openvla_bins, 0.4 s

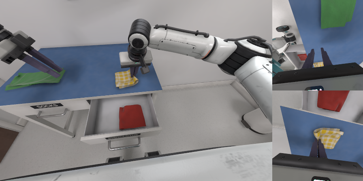R -17 -90 521, -11 29 95, -98 13 -15, 3. L -370 -87 436, 42 50 76, -20 -77 61, 30. Base. Head -7 52. Camera 1147, 0 -62 -78

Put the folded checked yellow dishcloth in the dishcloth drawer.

119 113 106 128 128 128 7 128 128 128 128 128 128 59 128 128 128 128 128
